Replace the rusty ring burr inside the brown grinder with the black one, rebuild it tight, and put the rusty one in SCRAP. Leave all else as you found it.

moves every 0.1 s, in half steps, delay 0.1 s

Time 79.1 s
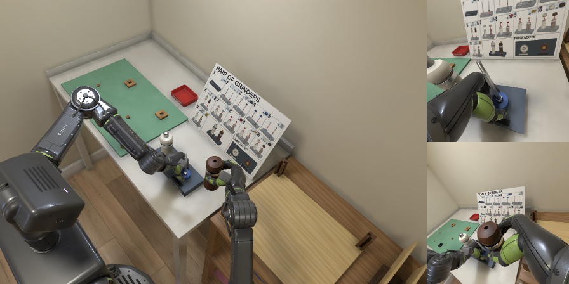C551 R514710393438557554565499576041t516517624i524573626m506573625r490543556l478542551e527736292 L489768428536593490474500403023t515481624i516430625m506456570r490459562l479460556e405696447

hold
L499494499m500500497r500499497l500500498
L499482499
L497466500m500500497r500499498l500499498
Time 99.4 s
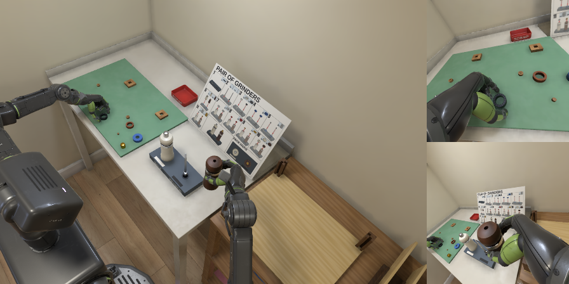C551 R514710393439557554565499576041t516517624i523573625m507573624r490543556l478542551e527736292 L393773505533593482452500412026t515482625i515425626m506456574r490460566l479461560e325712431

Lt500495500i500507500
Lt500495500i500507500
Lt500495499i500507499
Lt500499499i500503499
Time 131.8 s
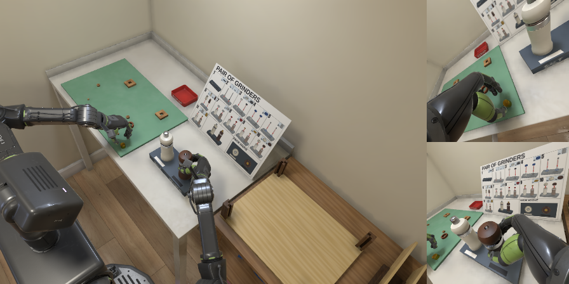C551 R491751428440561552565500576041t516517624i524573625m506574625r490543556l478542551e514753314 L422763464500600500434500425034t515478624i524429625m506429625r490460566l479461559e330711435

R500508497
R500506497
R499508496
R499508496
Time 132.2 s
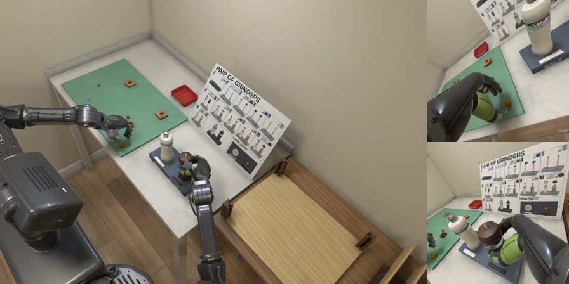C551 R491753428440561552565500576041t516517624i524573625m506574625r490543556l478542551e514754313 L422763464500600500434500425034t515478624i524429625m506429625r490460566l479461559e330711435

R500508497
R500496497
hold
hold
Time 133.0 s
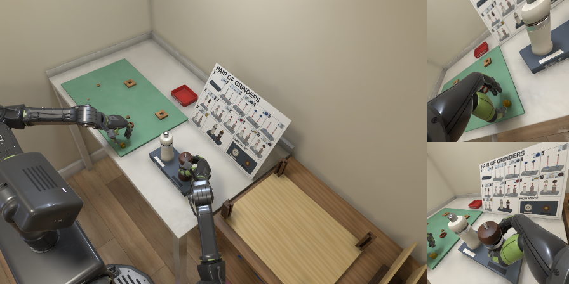C551 R491753427440561552565500576041t515518624i524573625m505573625r490543556l478542551e514754313 L422763464500600500434500425034t515478624i524429625m506429625r490460566l479461559e330711435

L497524497
L497532497
L497534497
L497530497
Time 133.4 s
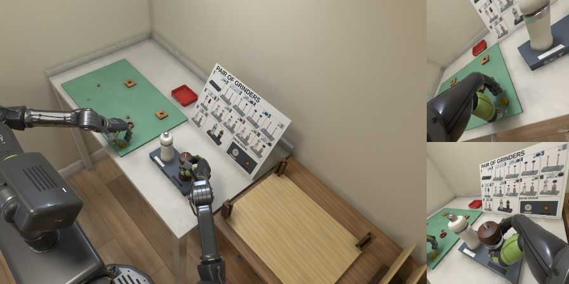C551 R491753427440561552565500576041t515518624i524573625m505573625r490543556l478542551e514754313 L422769464500600500434500425032t515477624i524430625m506430625r490460566l479461559e330711435

L497524497
L499514496
L500504497
hold
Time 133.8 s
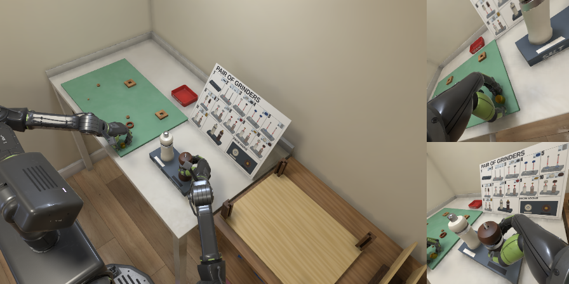C551 R491753427440561552565500576041t515518624i524573625m505573625r490543556l478542551e514754313 L421773464500600499434500425032t515477624i524430625m506430625r490460566l479461559e330712435

hold
Lt500495500i500505500m500504500
hold
Lt500495500i500505500m500504500
Lt500496500i500505500m500504500
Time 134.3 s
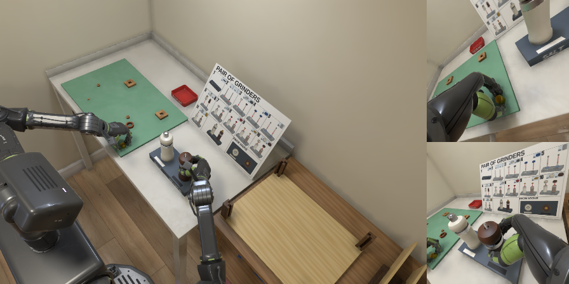C551 R491753427440561552565500576041t515518624i524573625m505573625r490543556l478542551e514754313 L421773464500600500434500425023t515472624i524435626m506434625r490460566l479461559e330712435

Lt500496500i500505500m500504500
Lt500496500i500506500m500504500
Lt500495500i500504500m500504500
Lt500501500i500500499m500504501
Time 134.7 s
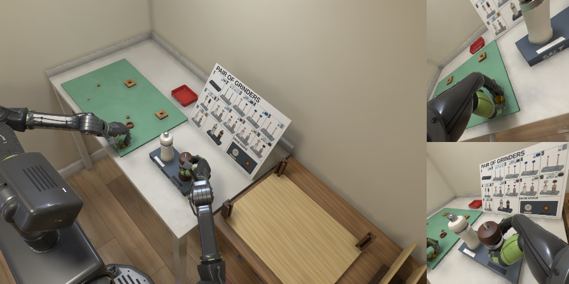C551 R491753427440561552565500576041t515518624i524573625m505573625r490543556l478542551e514754313 L421773464500600500434500425015t515469625i524439626m506439625r490460566l479461559e330712435

Lm500504500
Lt501493498i499505499m500501499
Lt501486497i499508499m500502498r500500498l500500498
Lt501487497i499507499r500500497
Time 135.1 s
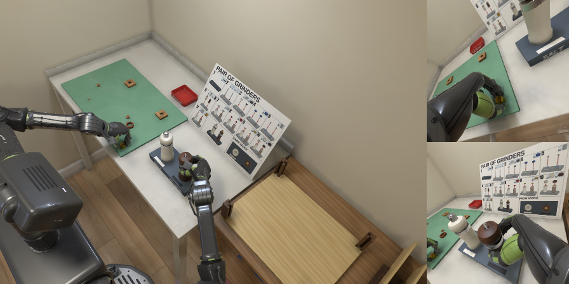C551 R491753427440561552565500576041t515518624i524573625m505573625r490543556l478542551e514754313 L421773464500600500434500425013t515468625i524440626m506440625r490460565l479461559e330712435

Lt501488497i499507498m500504498r500500497l501500497
Lt501488496i499508497r500500497
Lr500500497l501499498
Lr500500497l500500498
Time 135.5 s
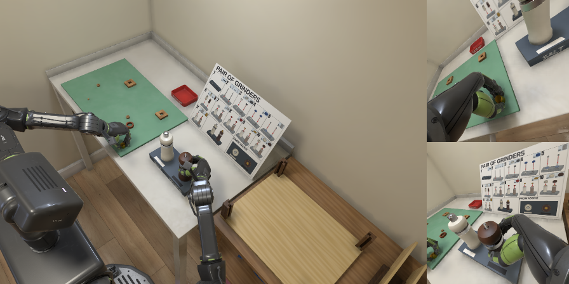C551 R491753427440561552565500576041t515518624i524573625m505573625r490543556l478542551e514754313 L421773464500600500434500425012t514467624i525441626m506440625r490460561l479461556e330712435

Li498507498r500500497l500500498
L500492497t502487496m500505498r500499497l500500498
L500474497l500499498
L503450497i498508497r500499498l500499498
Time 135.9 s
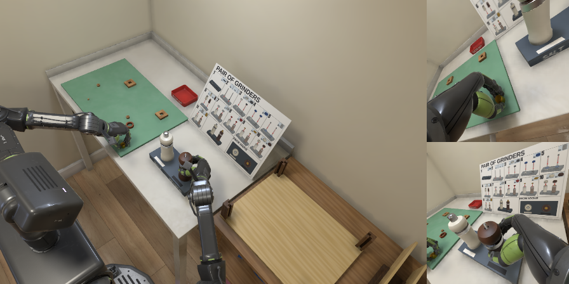C551 R491753428440561552565500576041t515518624i524573625m505573625r490543556l478542551e514754313 L421771464500600500434500424012t515467624i524441626m507440625r490459558l479460553e330712435

L509424495500494500500t502486496i498509497r500499498
L517408489500486500500l500499499
L529414481500476500500t503485496m499506498r500499499
L539428477501468501500t503484495i498510496m499507497r500498499l500499499
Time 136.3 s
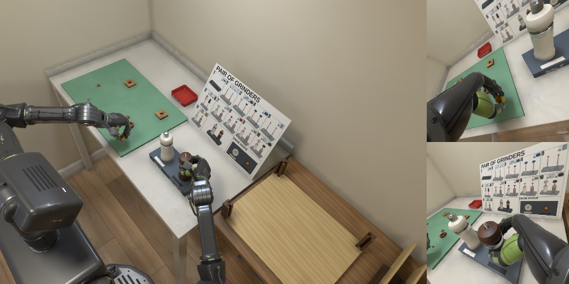C551 R491753427440561552565500576041t515518624i524573625m505573625r490543556l478542551e514754313 L425754463501600500442500418012t515467624i524441626m506440625r490458556l478459551e333710438

L543436475501464501500
L546436475500464500500m500506497
L544436474500464500500e587474538
L544436474500464503500e594466534
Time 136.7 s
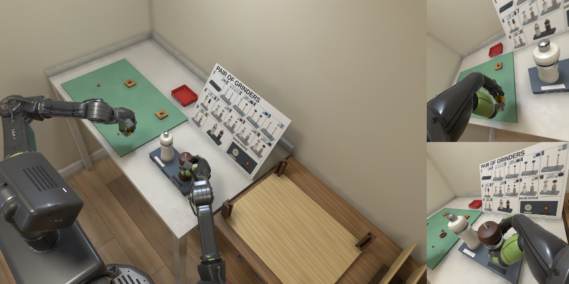C551 R491753428440561552565500576041t515518624i524573625m505573625r490543556l478542551e514754313 L434741458501600500466500406011t515467624i525441625m506440625r490457556l478458551e350707447

L543436475501464501500e594462526
L544438474500464500500e592456517
L543442473500464500500e589440506
L544448474501464501500e584434497
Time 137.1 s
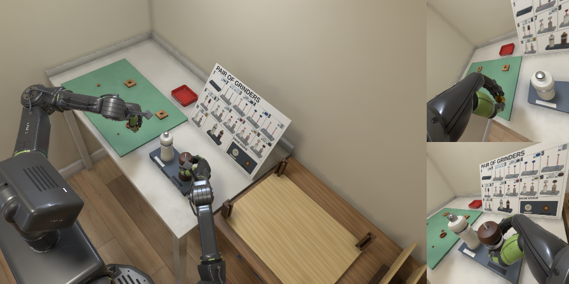C551 R491753428440561552565500576041t515518624i524573625m505573625r490543556l478542551e514754313 L443729453501600500492500400011t515467624i525441625m506440625r490457556l478458551e370697450

L546458473501464501500e581434489
L547466471500464500500e578430480
L549476473500464500500e574430473
L550484471501464499500e577438468
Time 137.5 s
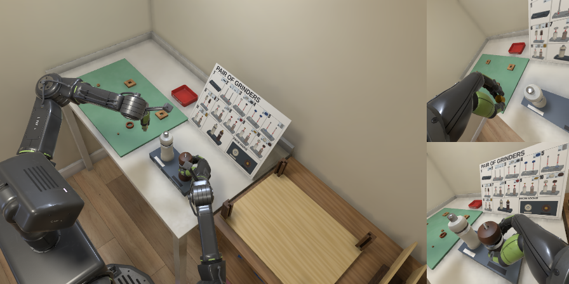C551 R491753427440561552565500576041t515518624i524573625m505573625r490543556l478542551e514754313 L453722447500600500519500402011t515467624i525441625m506440625r490457556l478458551e386682447

L553492468501464499500e578448463
L553498468500464500500e580460462
L554500470500464500500e580468459
R499498499 L554498470501464499500e577474456
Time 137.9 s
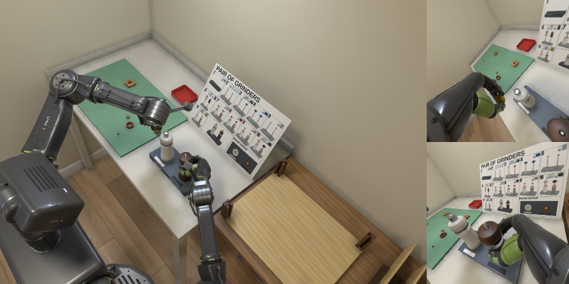C551 R491753427440561552565500576041t515518624i524573625m505573625r490543556l478542551e514754313 L465722441500600500545500411011t515467624i525441625m506440625r490457556l478458551e403673438

L553498468501464499500e576478452
L551498470501464499500e575484448
L551498470500466497500e573486443
L551500470500466497500e572492439
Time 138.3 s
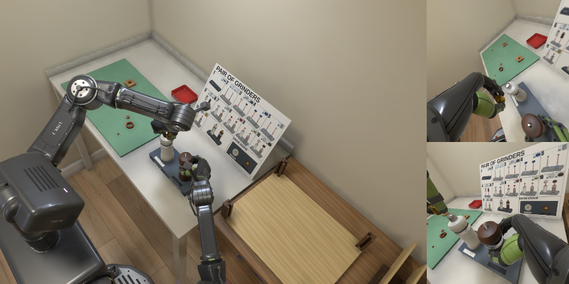C551 R491753427440561552565500576041t515518624i524573625m505573625r490543556l478542551e514754314 L477722435500600500567500426011t515467624i525441625m506440625r490457556l478458551e419669427

Rt502532491i498485497m501483494 L551498470501464499500i497511496e572496433
L550502471500466500500e571504432
L539514477499474499500e555512450
L526528484500484497500
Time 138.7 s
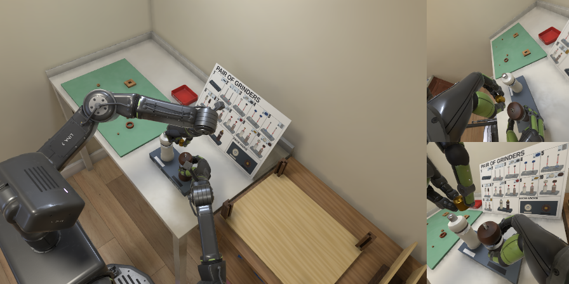C551 R491753427440561552565500576041t515517624i524573626m507573625r490543556l478542551e514754314 L487724429500600500583500444011t515467624i524441625m506440625r490457556l478458551e433669414

L510532493501492499500
L500530500
L497520500
hold
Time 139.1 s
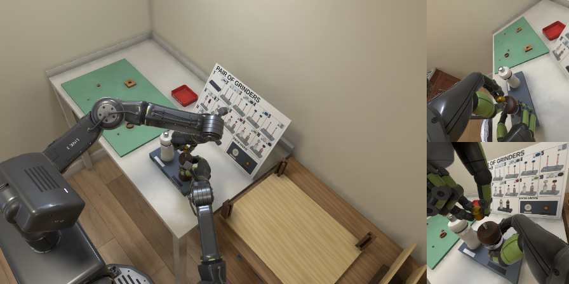C551 R491753427440561552565500576041t515517624i524573626m507573625r490543556l478542551e514754314 L489730428500600500585500447011t515467624i524441625m506440625r490457556l478458551e436673414

L499500499
L497498500
hold
hold
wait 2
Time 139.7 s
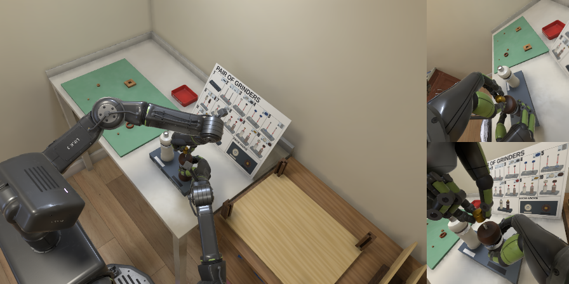C551 R491753427440561552565500576041t515517624i524573626m507573625r490543556l478542551e514754314 L489731428500600500585500447011t515467624i524441625m506440625r490457556l478458551e435673414

L497498500
L494498500
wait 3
L499500499
L499502496
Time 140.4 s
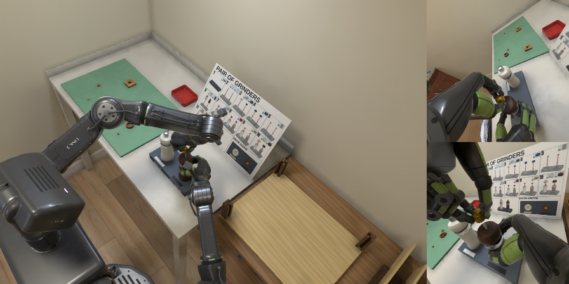C551 R491753427440561552565500576041t515517624i524573626m507573625r490543556l478542551e514754314 L489731428500600500585500447011t515467624i524441625m506440625r490457556l478458551e435673415

Rt503532491 L499506493
L499506493
L499506496
L497508497
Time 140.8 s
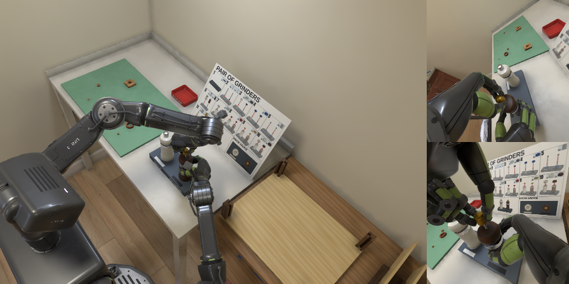C551 R491753427440561552565500576041t516517624i524573626m507573625r490543556l478542551e514754314 L489732427500600500585500447011t515467624i524441625m506440625r490457556l478458551e436673415

L497508497
L497508500i497512496m500505498
L497508500
L497508500
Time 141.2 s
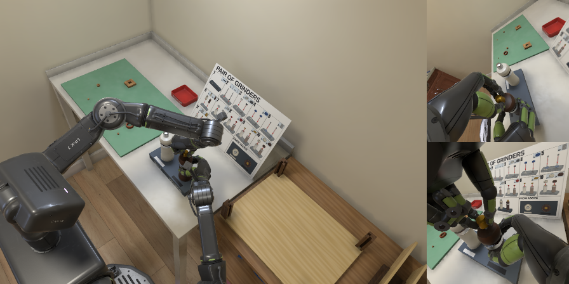C551 R491753427440561552565500576041t516517624i524573626m507573625r490543556l478542551e514754313 L489735427500600500585500447011t515467624i524441626m506440625r490457556l478458551e436674415

L499504499
L499498499
hold
hold
hold
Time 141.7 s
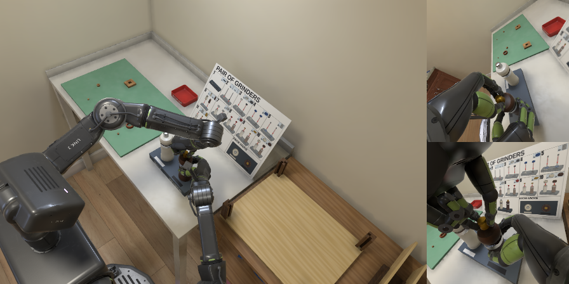C551 R491753427440561552565500576041t516517624i524573626m507573625r490543556l478542551e514754313 L489735427500600501585500447012t515467624i524441626m506440625r490457556l478458551e436675415

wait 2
L497498500499510501500
L497498500499524501500
L497498500499542501500
L497498500500560500500t501485495
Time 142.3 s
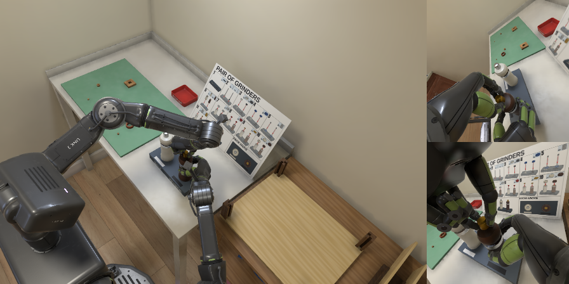C551 R491753427440561552565500576041t516517624i524573626m507573625r490543556l478542551e514754313 L489735427500600500578500437012t516467624i524441626m506440625r490457556l478458551e434673416

L497498500500582500500
L496498499500598500500e440466533
L496498499499604501500e431482547
L496498499499606501500
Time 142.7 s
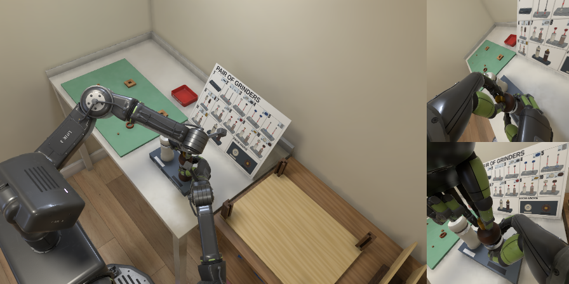C551 R491753427440561552565500576041t516517624i524573626m507573625r490543556l478542551e514754313 L489735427500600500525500403012t515467624i524442626m506440625r490457556l478458551e422667424

Rt504532491m499483494 L496498499500606500500
L494498500500608500500
L494500500499608501500
L497500500499606501500
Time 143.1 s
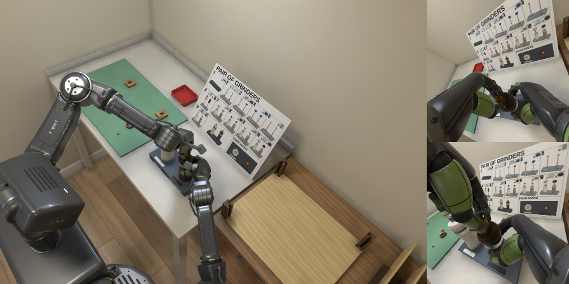C551 R491753427440561552565500576041t517517624i524573626m507573625r490543556l478542551e514754314 L488735427500600500457500410012t515467624i524442626m506440625r490457556l478458551e408669434

L497500500500600500500e430544545
L499500501499594499500
L499500501497590500500
L499500501499586501500
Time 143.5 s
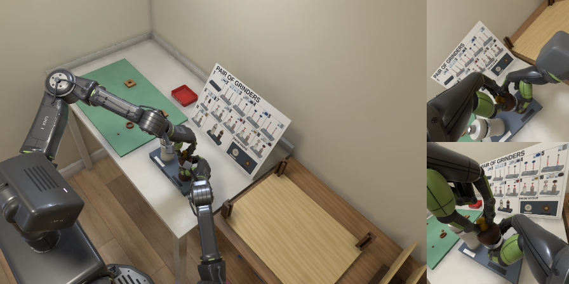C551 R491753427440561552565500576041t517517624i524573626m507573625r490543556l478542551e514754314 L488734428500600501404500471012t515467624i524442626m506440625r490457556l478458551e391681445

L500500500499584501500e497570525
L501500499499586501500e518594524
L501500499499590501500e542600515
L500500500499598501500
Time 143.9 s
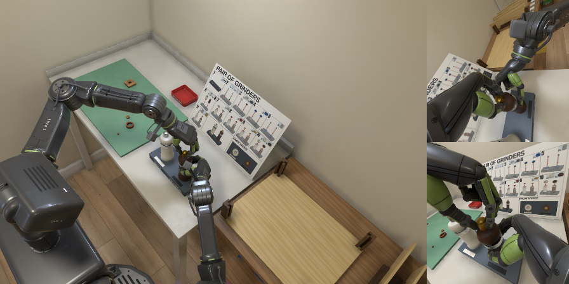C551 R491753428440561552565500576041t517517624i524573626m507573625r490543556l478542551e514754314 L488734428500600501406499533012t515467624i524442626m506440625r490457556l478458551e394698450

L499500499500604500500
Rt501532491 L500498497500594500500
L501498496500574500500
L500498497500550500500
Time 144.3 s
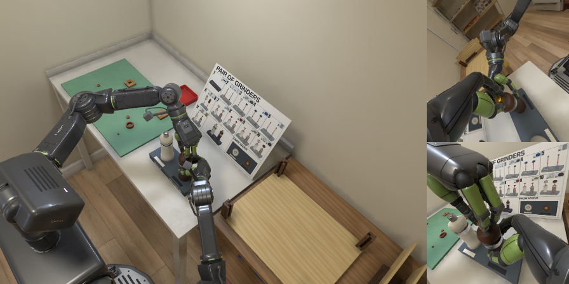C551 R491753428440561552565500576041t517517624i524573626m507573625r490543556l478542551e514754314 L488734428500600500449500586012t515468624i524442626m506440625r490457556l478458551e409704446

L499498499500530500500
L499498499501514501500
hold
Lt501485496m500504499
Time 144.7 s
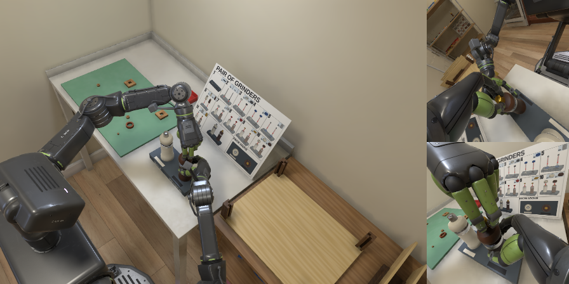C551 R491753427440561552565500576041t516517624i524573626m507573625r490543556l478542551e514754314 L488734428500600500467500594012t515468624i524442626m506440625r490457556l478458551e413704444

hold
hold
hold
hold
L500500497
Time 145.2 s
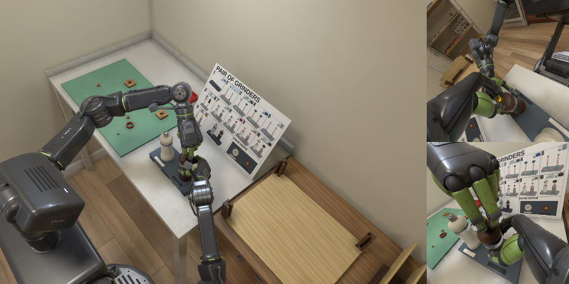C551 R491753427440561552565500576041t516517624i524573626m507573625r490543556l478542551e514754314 L489734428500600500467500594012t515468625i524442626m506440625r490457556l478458551e413704444

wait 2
L499498499500496500500t501487496i498510496
L499500499500488500500t500494499i499504499m500501500
L499500499501470499500t500501500i500499500m500499500
L499500499501450499500t500503500i500497500m500497500e452496519
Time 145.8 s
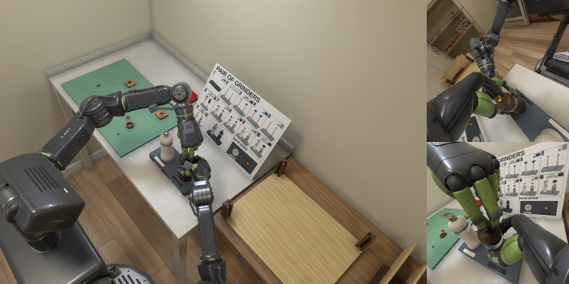C551 R491753427440561552565500576041t516517624i524573626m507573625r490543556l478542551e514754314 L489734428500600500461500592013t514468625i524441626m506440625r490457556l478458551e410704446

L497500500500422500500t501504500i500495500m500495500
L497500500500402500500t501507500i500490500m500491500r500502504l500501503
L497498497500398497500t501505500m500494500e428468514
L497496494500404497500i500496500m500498500r500502507l501502506
